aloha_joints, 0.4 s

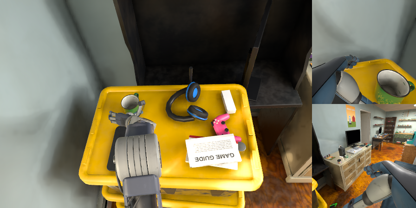R joints -17 -19 -24 135 64 48 -40, 507 -23 1403, -10 76 -65, 99 16 3, 81, tips 13 -10 103, 18 89 104, 3 90 105, -11 90 102. L joints 96 50 -4 94 62 -34 30, 19 803 1133, -1 79 -62, 100 2 0, 81, tips 12 29 92, 18 -107 92, 3 -107 93, -11 -108 90. Torso joints 736. Camera 274 219 1963, -12 60 -79, 99 4 -12
[1.670, 0.881, -0.062, 1.636, 1.079, -0.596, 0.531, 1.00, 0.012, 0.029, 0.092, 0.018, -0.107, 0.092, 0.003, -0.107, 0.093, -0.011, -0.108, 0.090, -0.301, -0.337, -0.424, 2.363, 1.126, 0.840, -0.699, 1.00, 0.013, -0.010, 0.103, 0.018, 0.089, 0.104, 0.003, 0.090, 0.105, -0.011, 0.090, 0.102, 0.736]

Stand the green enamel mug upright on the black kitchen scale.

[1.668, 0.905, -0.065, 1.603, 1.094, -0.589, 0.517, 1.00, 0.012, 0.027, 0.093, 0.018, -0.105, 0.093, 0.003, -0.107, 0.094, -0.011, -0.106, 0.092, -0.300, -0.337, -0.424, 2.363, 1.126, 0.840, -0.699, 1.00, 0.013, -0.010, 0.103, 0.018, 0.089, 0.104, 0.003, 0.090, 0.105, -0.011, 0.090, 0.102, 0.736]
